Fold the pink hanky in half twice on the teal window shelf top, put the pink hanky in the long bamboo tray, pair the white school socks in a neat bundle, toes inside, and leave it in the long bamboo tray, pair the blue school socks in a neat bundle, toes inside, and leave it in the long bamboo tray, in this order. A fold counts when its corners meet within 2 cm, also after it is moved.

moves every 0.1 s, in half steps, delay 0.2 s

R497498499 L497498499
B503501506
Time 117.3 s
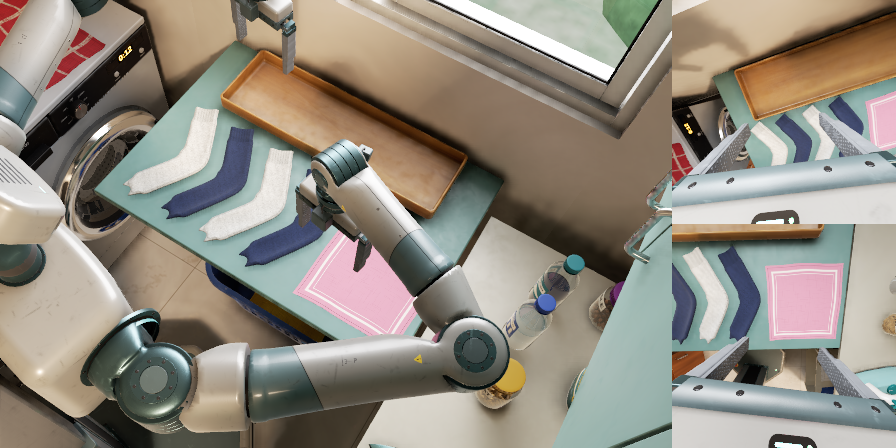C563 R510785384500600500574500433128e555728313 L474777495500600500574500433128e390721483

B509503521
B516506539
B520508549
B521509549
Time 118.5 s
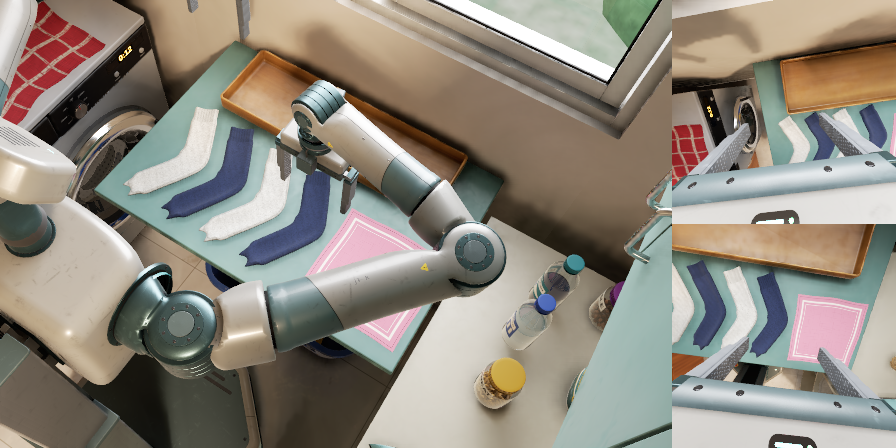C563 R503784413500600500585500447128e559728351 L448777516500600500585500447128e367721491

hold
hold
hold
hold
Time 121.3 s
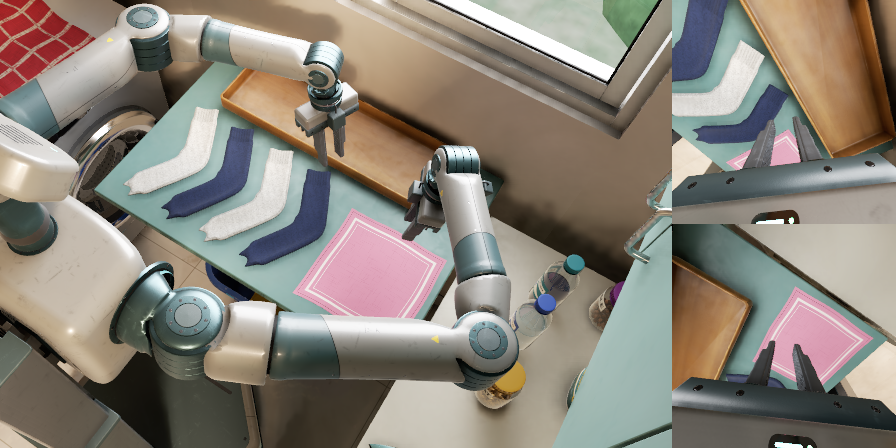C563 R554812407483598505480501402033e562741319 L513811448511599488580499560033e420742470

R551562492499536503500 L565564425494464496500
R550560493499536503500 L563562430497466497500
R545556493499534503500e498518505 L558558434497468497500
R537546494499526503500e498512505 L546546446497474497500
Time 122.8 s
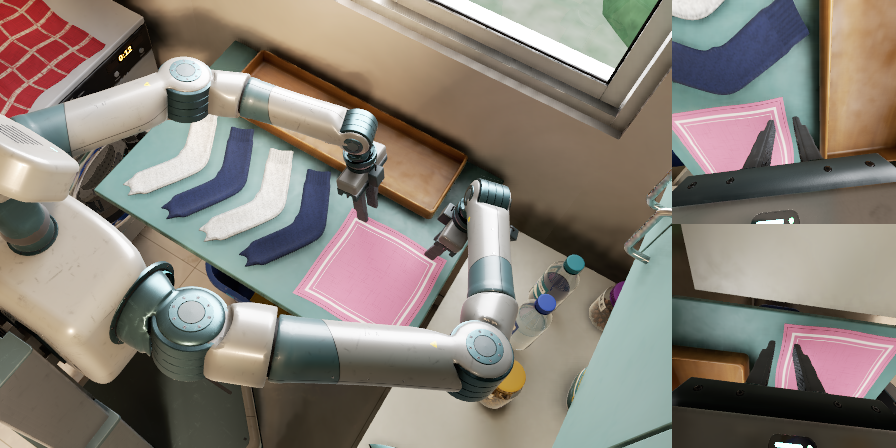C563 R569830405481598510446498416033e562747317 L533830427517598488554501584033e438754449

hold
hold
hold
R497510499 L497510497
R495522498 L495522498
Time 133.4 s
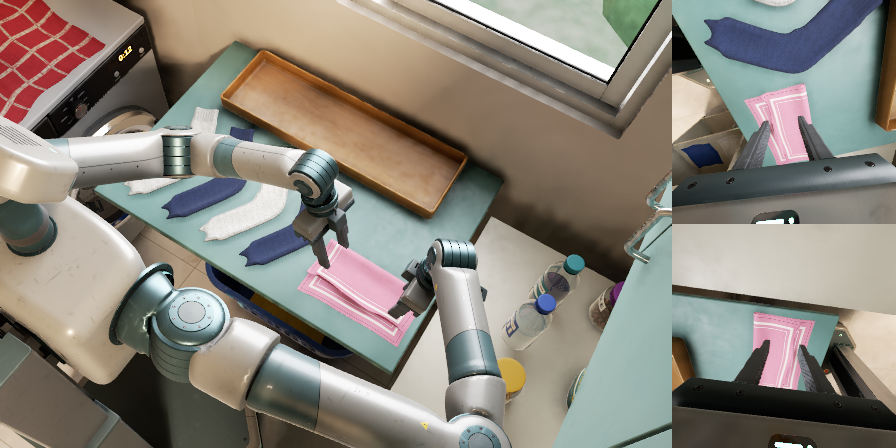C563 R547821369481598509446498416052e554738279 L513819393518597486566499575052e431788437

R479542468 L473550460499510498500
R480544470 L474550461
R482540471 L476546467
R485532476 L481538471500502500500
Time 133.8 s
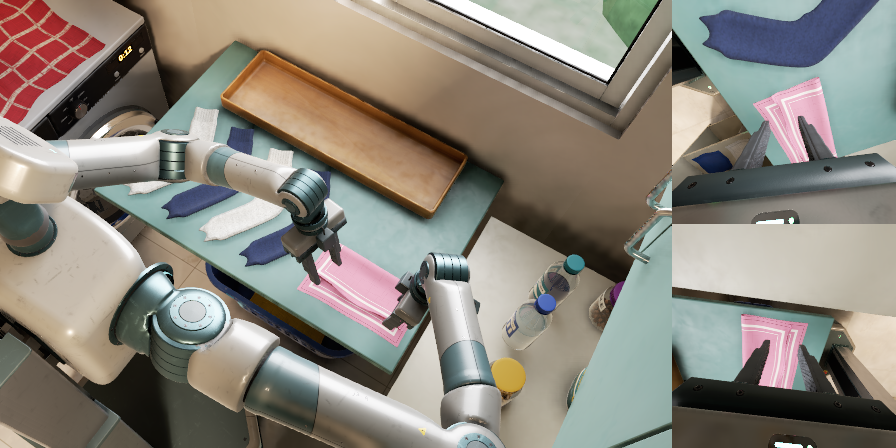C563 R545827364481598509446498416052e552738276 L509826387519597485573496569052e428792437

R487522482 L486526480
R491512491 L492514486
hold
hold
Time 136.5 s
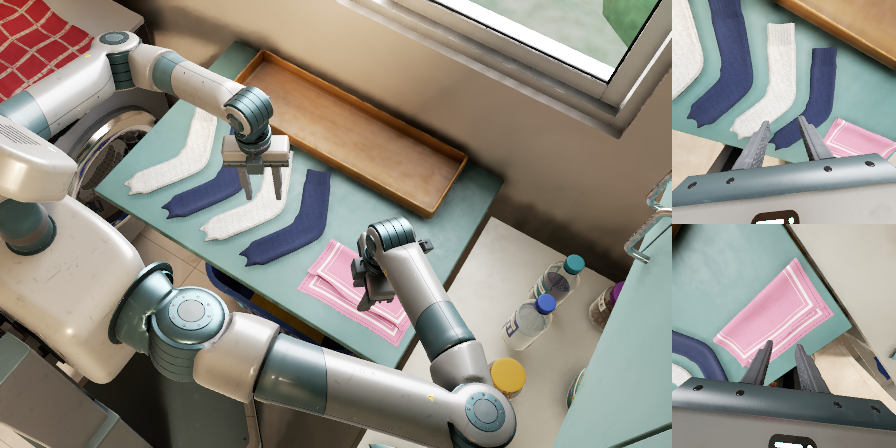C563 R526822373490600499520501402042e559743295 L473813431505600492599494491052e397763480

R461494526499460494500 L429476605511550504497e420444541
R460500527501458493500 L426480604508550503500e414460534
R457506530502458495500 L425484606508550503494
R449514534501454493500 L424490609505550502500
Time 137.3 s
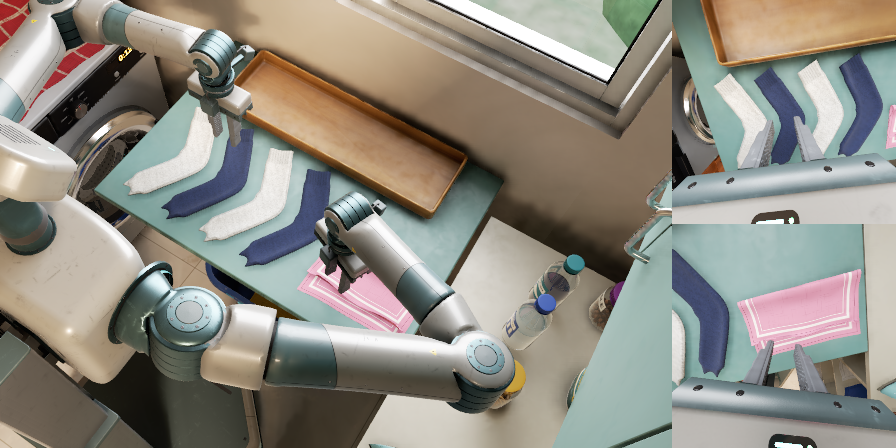C563 R513823383498600497562499421038e562748318 L451808465500600500581500441037e367750491

R449524538501456493500 L430498602501546502500
R457520530502464495500 L441498584503538501500
R468514521501474497500 L455498562503528501500
R481508511501484497500 L473498536502516499500
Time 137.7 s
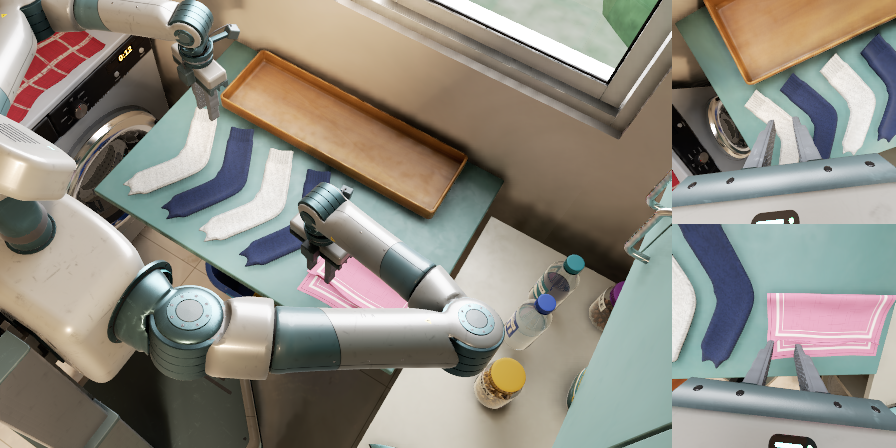C563 R505828389503600497579496439038e561752332 L439808482500600499563499422032e354748492

R491504504 L486498517502508499497
L495498504500504500497
hold
hold
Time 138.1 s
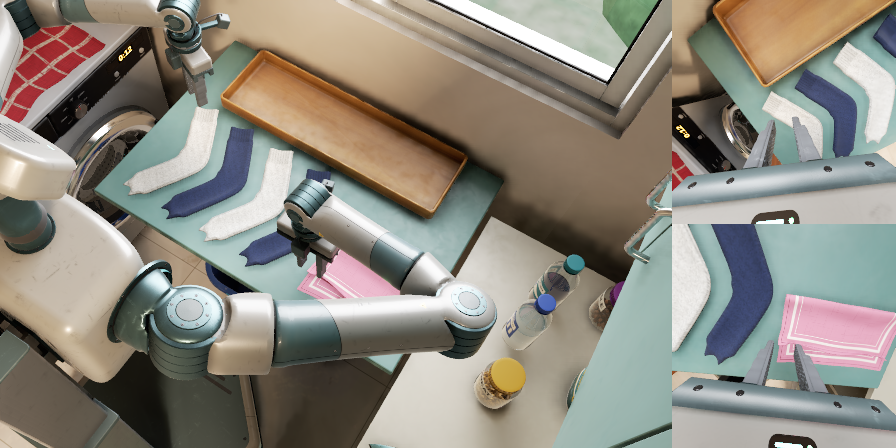C563 R502829392504600497584495447038e560754335 L435808488501600500555500416029e350748492

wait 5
L499498498
R500498500
hold
L499498498
R499498498
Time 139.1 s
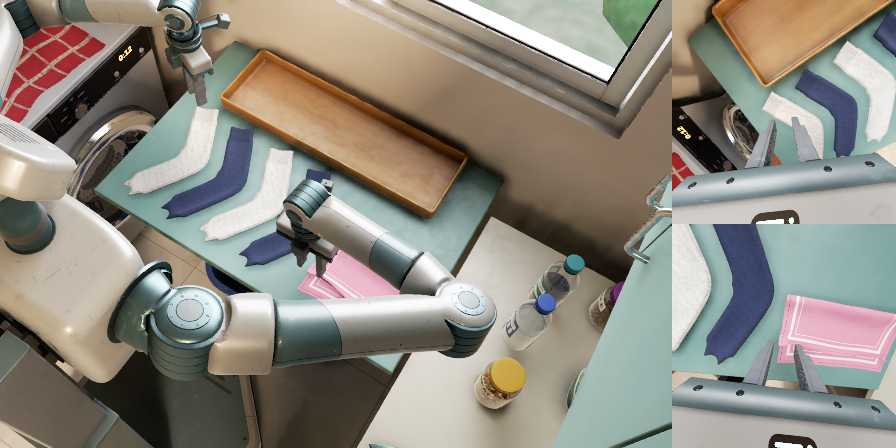C563 R502830392504600498585495447038e560754335 L435808488500600500555500416029e350748492

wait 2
R502494495501506502500 L509500485502504499500
R509490491499512503500 L519500469501508497500e522498501
R518480485500524504500 L540502443500518496500
R526472480500534504500 L555502418499524494500
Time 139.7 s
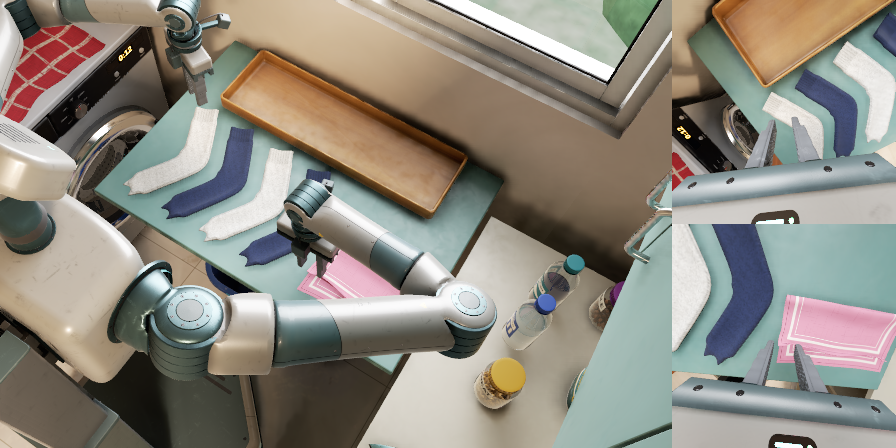C563 R502829392504600498584495446038e560754335 L435808488500600500554500416029e350748492

R533468472499544507500 L569504399499532494500
R539468469499548507500e507468433 L577506389499534494500
R542474468499550507500 L581510382499536494500
R544482467499552507497 L583512382499536492500
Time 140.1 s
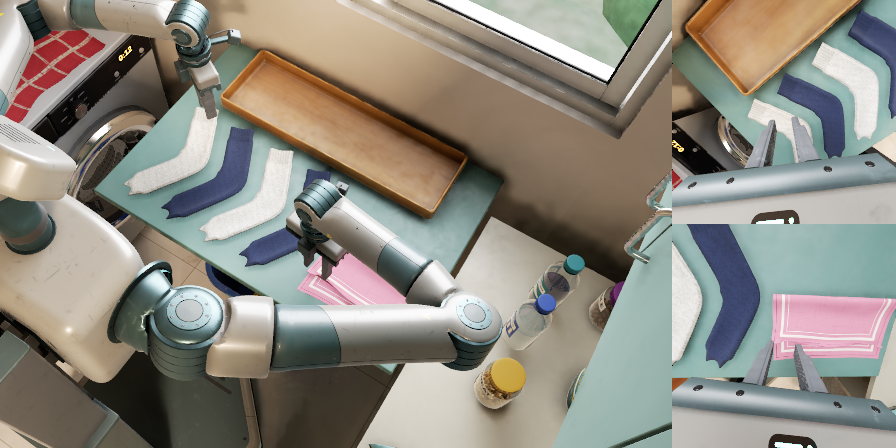C563 R506825388501600497573497431038e561750325 L444809476503600500542499409029e361749492

R546490466499552507500 L582514380499538492500
R548494465499552507500 L582514380499538492500
R547496463499552507500 L582514380499538492500
R547498463499552507500 L583514382499536492500e605518466
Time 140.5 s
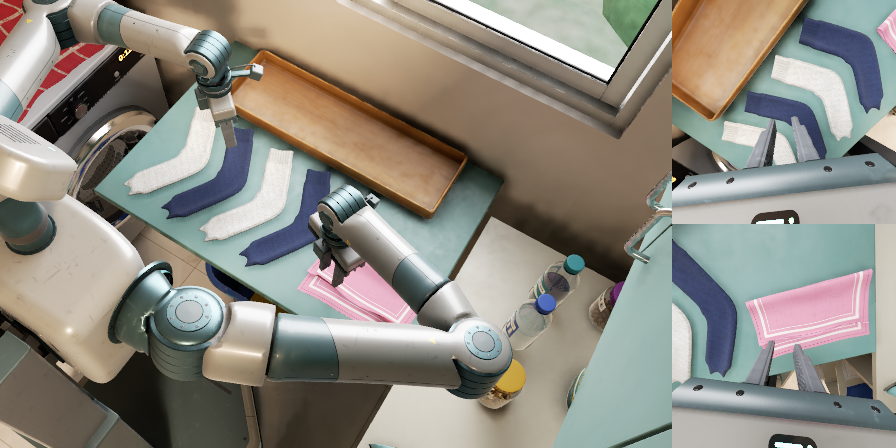C563 R514823383495600497551499414035e562746313 L458811457507600498523497403029e377752489

R547498463499552507500 L581514382499536492500e605514461
R548498465499552507497 L581514382499536492500
R547498463499552507497 L581516382499538492500
R547498463499552507500 L583514382499538492500
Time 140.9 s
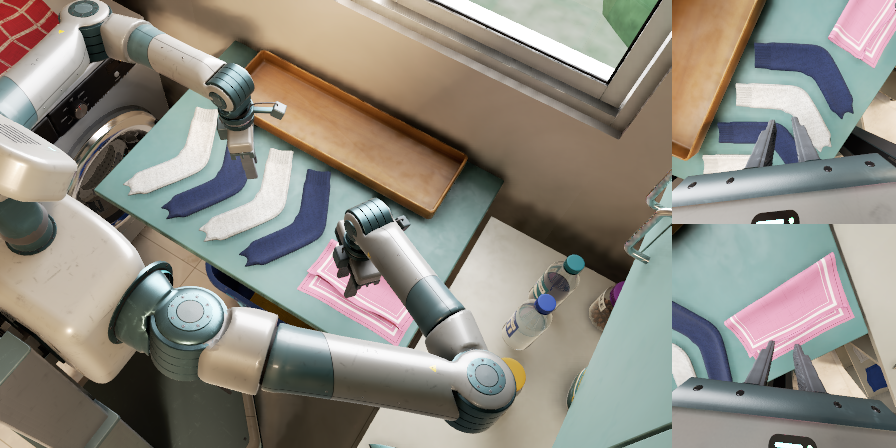C563 R521823378491600498528500404035e560745303 L470813441509600497505496400029e390754485

R547498463499550507500 L582514380499538492500
R548498465498550505500 L582514380499536492500
R546498466498550505500 L581516382499536492500
R546500466499552507500 L579516383499536492500
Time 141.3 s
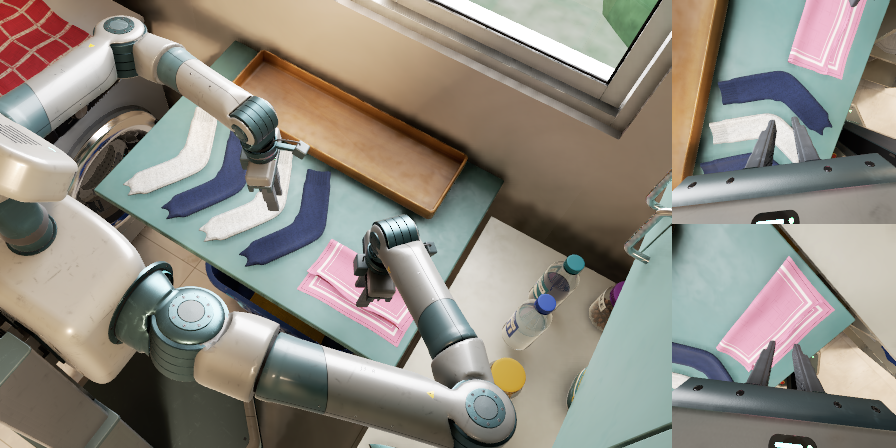C563 R529823373486599500500500400032e558742291 L483816422512599494485496401029e407757476

R544506467499550507500 L576524387499536492500
R542512468499548507500 L572532393499534492500
R540518471500542504500 L568542402499530492500
R535524475500538504500 L560546414499528492500e557522433
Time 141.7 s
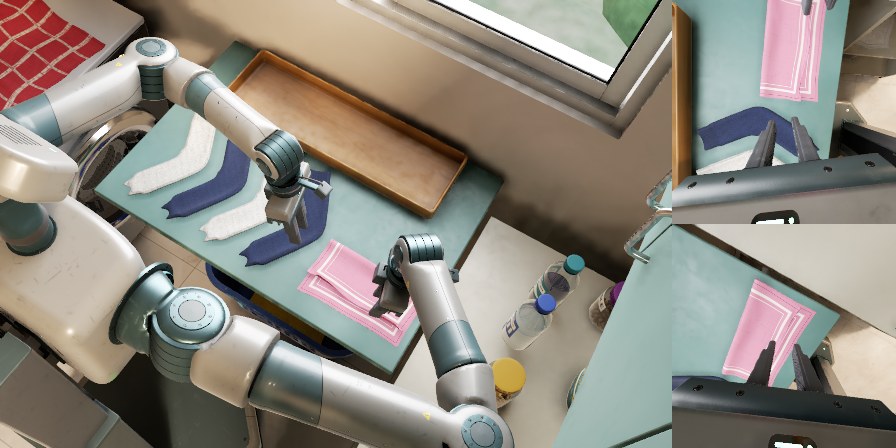C563 R537824367482598504469498405032e554739280 L498819402514599490463496407029e425760462

R527522481499530503500 L546542431499522494500
R518518487499522503500 L532532450499516494500
R509510491 L517518470
R505504496500506500500
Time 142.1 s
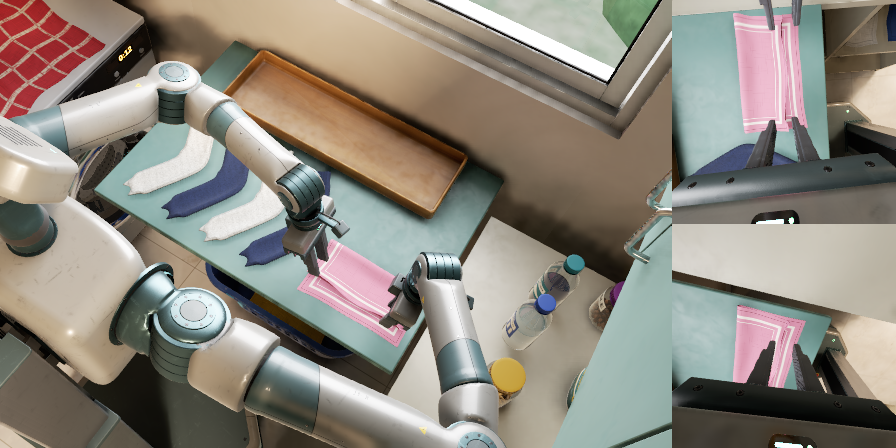C563 R543827363481598507451497413032e552738276 L507827388515598487450497414029e433763452

R499500498
L499498498
hold
hold
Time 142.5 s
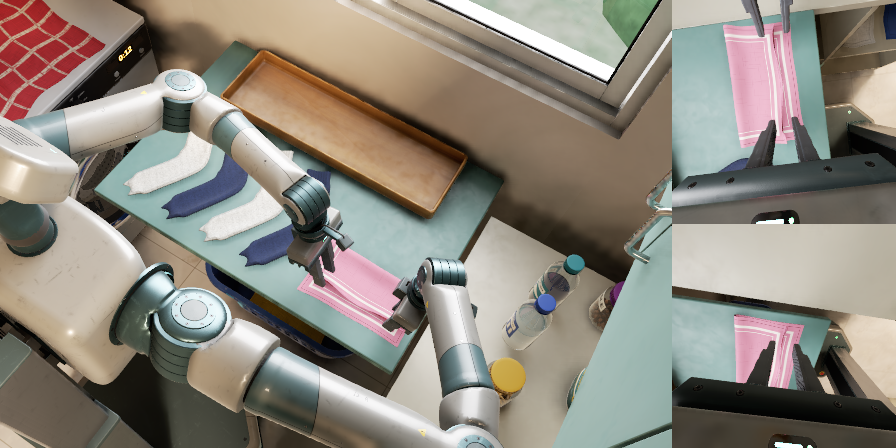C563 R544828363481598508447497415032e552738276 L509828386516598487447497415029e434764451

hold
hold
R496496500 L496498502
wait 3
R497514499 L497514499
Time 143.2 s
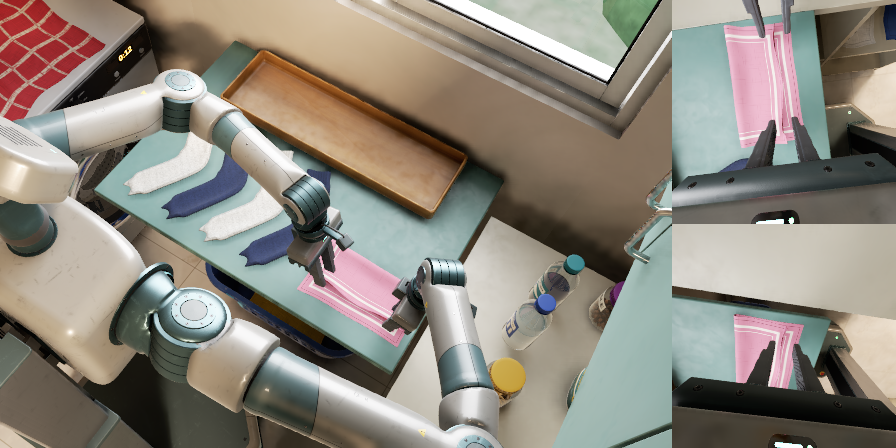C563 R544828363481598508447497415032e552738276 L509828386517598487447497415029e434764451

R497532499 L497530499
R497546499 L497546499
R498548501500500500492 L498550501500500500495
R500536504 L500536504
R502520510500500500486 L501518508500500500493
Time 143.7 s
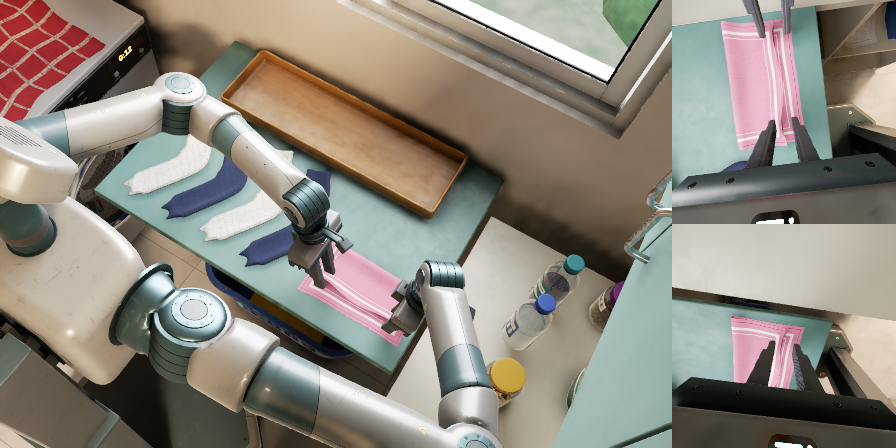C563 R544833363481598508447496415032e553740277 L509833386516598487448497415028e433768450

R505506511 L503506512
R505502511498500501493 L504502514498500501494
R506502513 L507502515496500502500
R506502513496500502500 L506500513
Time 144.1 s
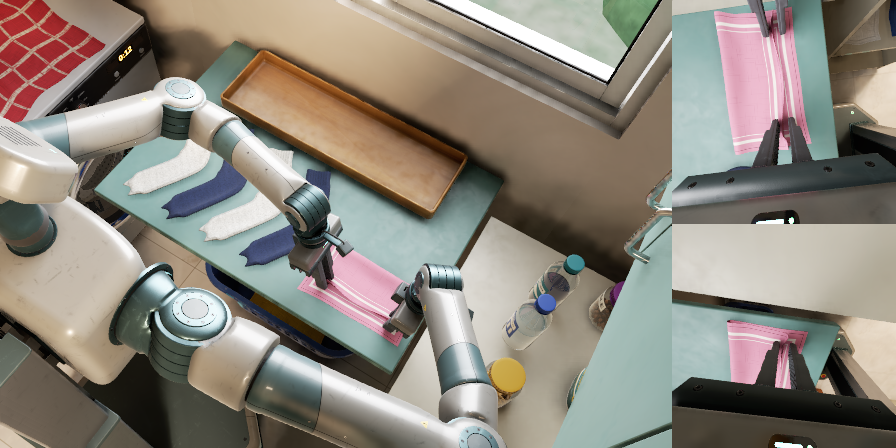C563 R544837364481598508447496415018e553741279 L509837387516598486447497415017e432769450

hold
hold
L499502503
R500502500500500500490 L498502501500500500489
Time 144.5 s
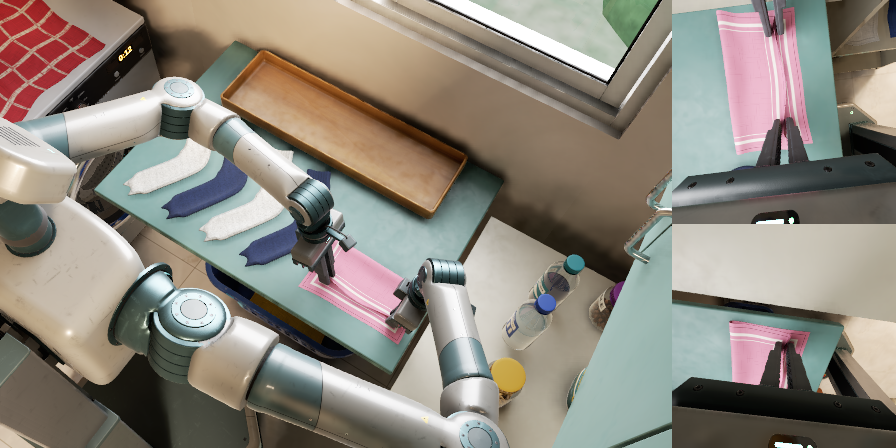C563 R545837365480598506447495415010e554742281 L511837389516598485447495415011e432769450

hold
hold
hold
hold
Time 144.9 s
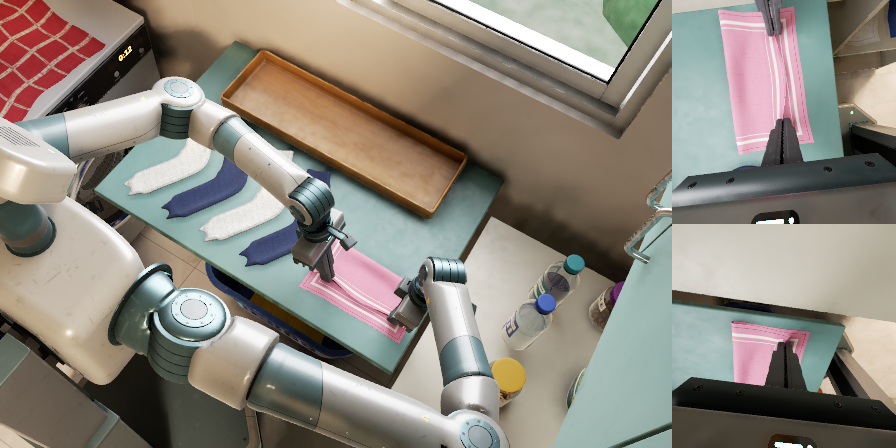C563 R546837366480598506447495415002e555742282 L511837389516598485447495415002e432769450

hold
R497496497 L497496497
R495492494 L495490494
R492484486503500497500 L490484483504500498500
R488478477506500495500 L484478474507500497500
R482480471512500492500 L479480463510500493500
R481486467514500492500 L477488458512500492500
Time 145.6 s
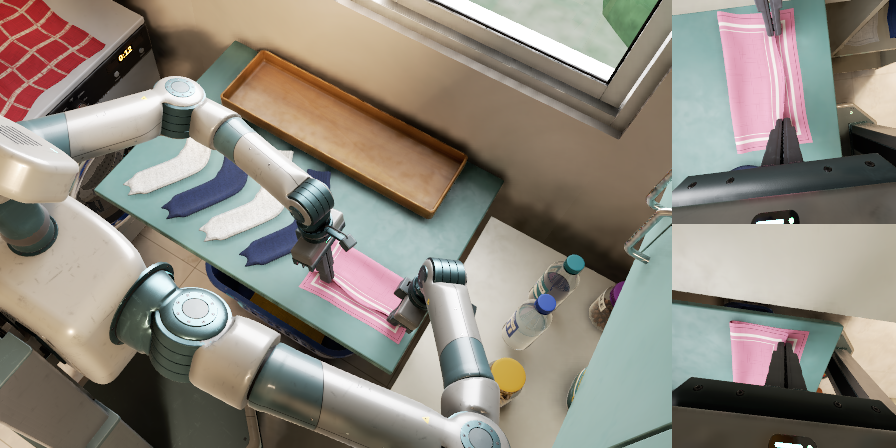C563 R545835364481598507447496415002e554741279 L510835388516598486448497415002e433768450

R482498469512502492500 L478498462512500492500
R486506473509502496500 L482506469
R490510483505500498500 L488510477505500498500
R493510490 L491510484
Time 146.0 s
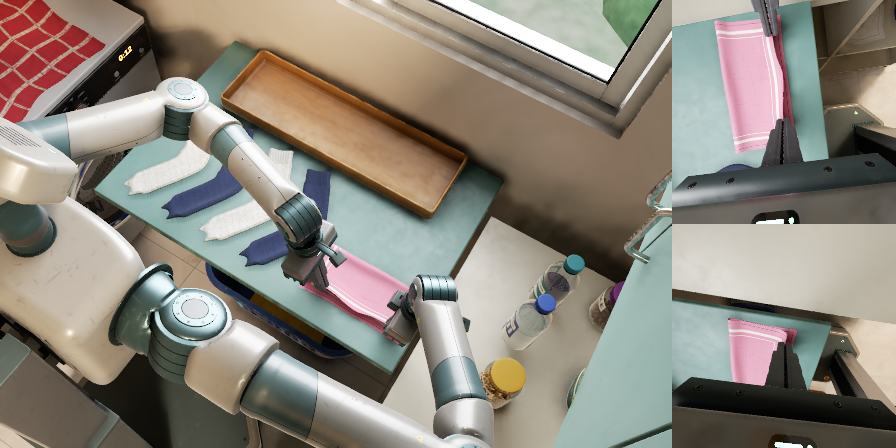C563 R543834360485598513447503415002e551738272 L507834382520598492448503415002e434767449

R495506494
hold
hold
hold
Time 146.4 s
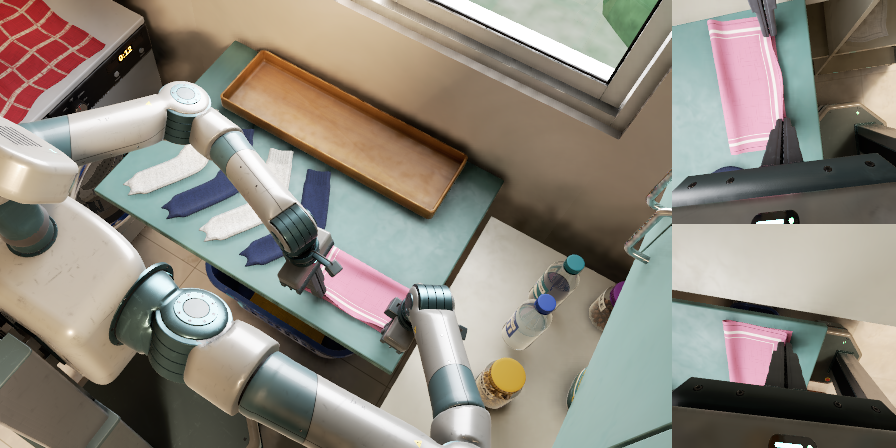C563 R542836358485598515447505415002e549737270 L506836380520598493448505415002e435768447

hold
R496498495500500500510 L496500495501500497510
R491500491500500500514 L491500491500500500514
R489500485495500502500 L489500485495500502500
R485500482489500505504 L485498482490500507504
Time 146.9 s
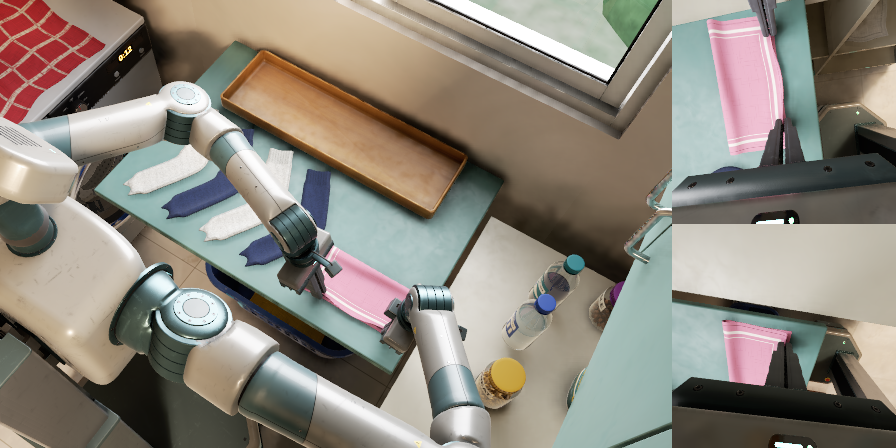C563 R542836358485598515447505415007e549737270 L506836380520598493448505415012e435768447

R485498482 L487500482489500505500
R486500484 L486500484
R490502487 L490504487
R493504490 L491504491
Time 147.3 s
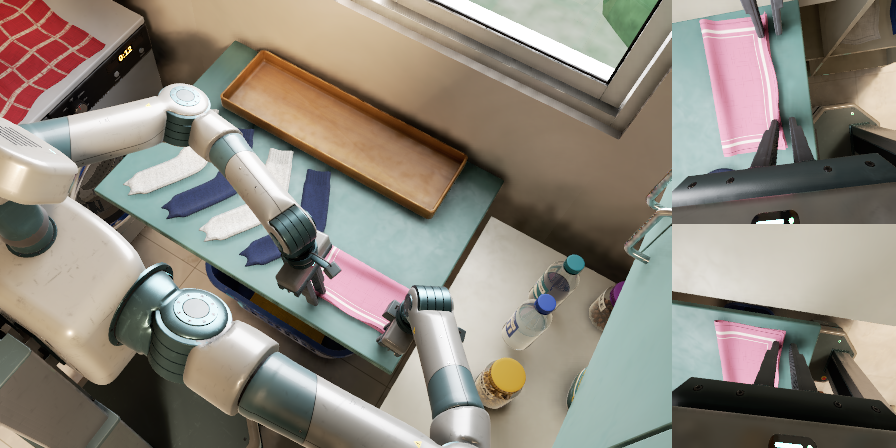C563 R540836355483598511447500415020e549737270 L504836377518598489448500415020e434770447

R496504495
R497502497
R497496499 L497498499
R497490499 L497490499
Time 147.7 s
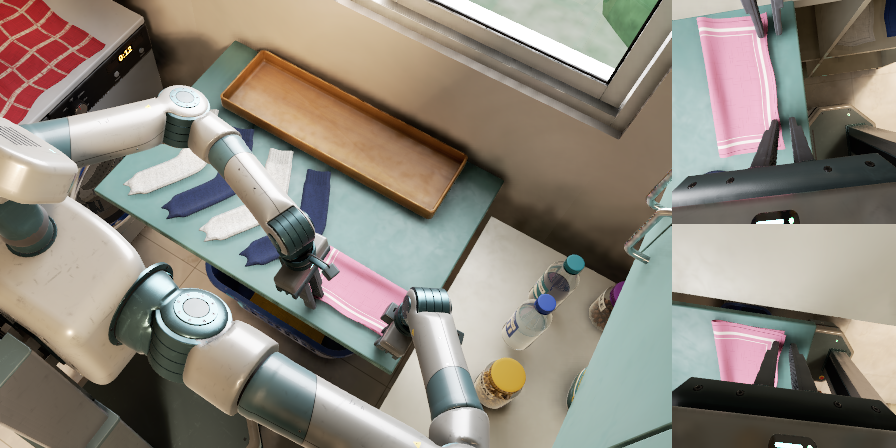C563 R540837354483598510447500415020e549736269 L503837376518598488448500415020e434771447

R497478497 L497478497e508484499
R497466497 L497466497e510474502
R495456498 L497458497e510470502
R495454498 L496456500e508474503
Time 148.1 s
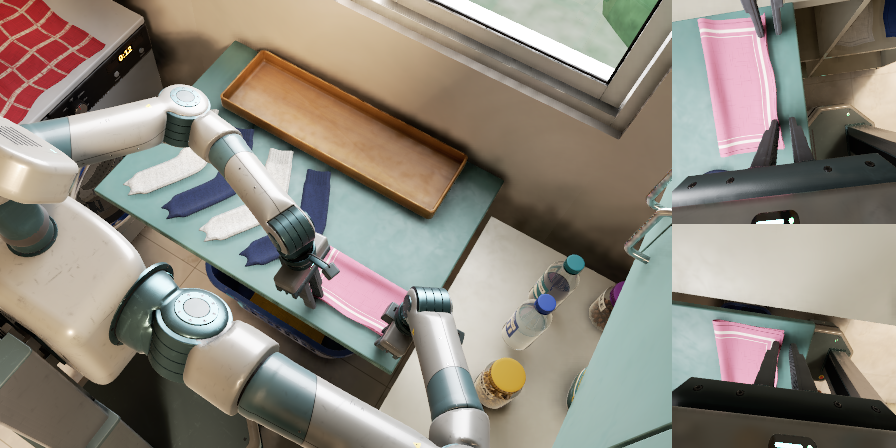C563 R540835354483598510447499415020e549736269 L503835375518598488447499415020e434770447

R496462500 L495462498
R497472499 L496470500
R497482499 L497482499
hold
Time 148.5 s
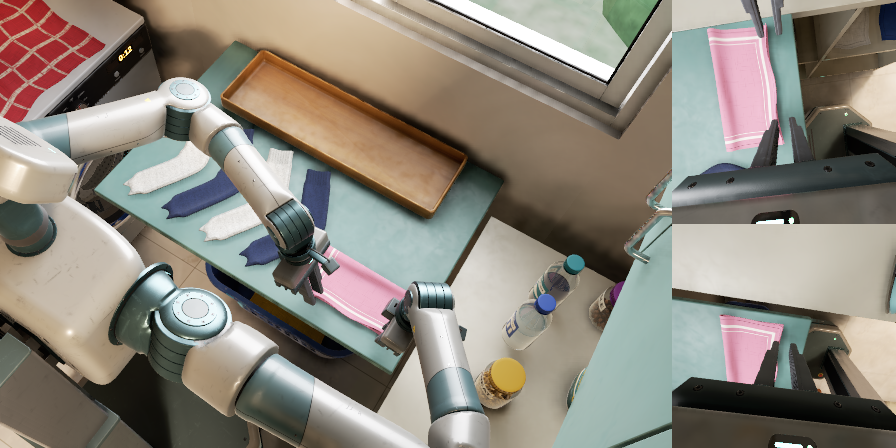C563 R539829353483598510447500415020e548734267 L503829375518598488448499415020e436766448

hold
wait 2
R495496502500496500500 L490490511501500502500
R494494505500490500500 L481480526501498502500
R489490509499482498500 L467464552502494504500
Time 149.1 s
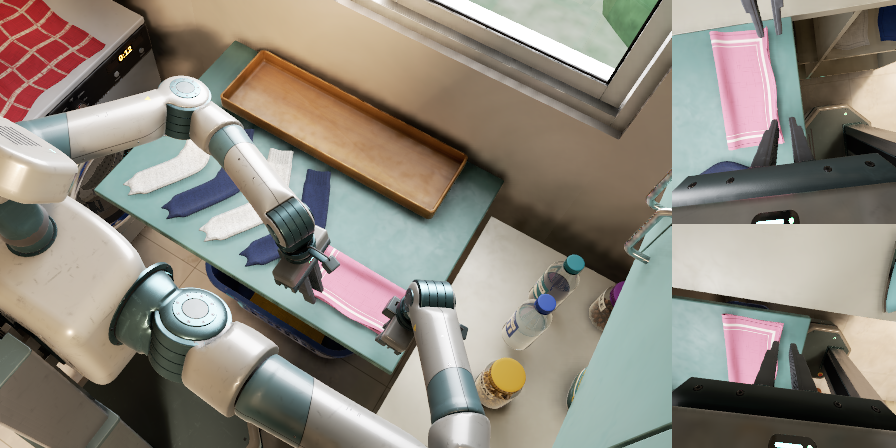C563 R539827353483598510447500415020e547734266 L503827375518598488448499415020e436765448

R483486516500474496500 L451450577502490504500
R479482521500468496500 L440440595502488505500
R473482523499464494503 L432438607502486505500
R469484529499460494500 L426446614503484507500
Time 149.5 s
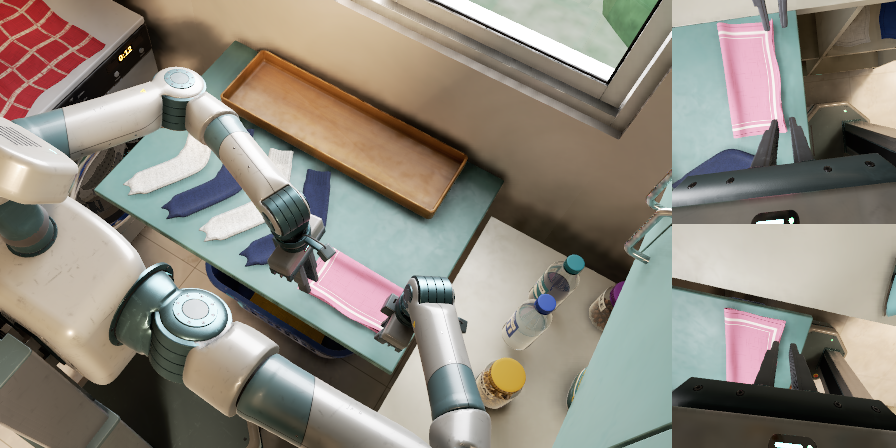C563 R538826355483598508456500410020e549735269 L498822384517598490450499413020e430761456

R465488533501456493503 L425458617504482509500
R460490538501452493500 L423470622504480509500
R457492541501450493503e530520566 L422478625504480509500
R456494544501448493500 L419484627503478512500
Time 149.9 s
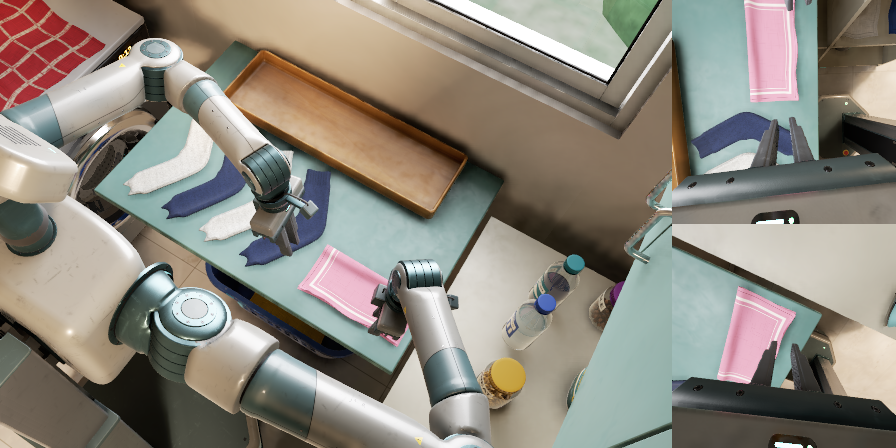C563 R533824360485599505477501403026e552738275 L487814402514599492458499409020e418756469

R455494547500448491500 L419484627503478512500
R454496545499448492500 L419484627503478512500
R454496545499448492505 L421484628504478509500
R454496545501448493500 L420486628504478509500
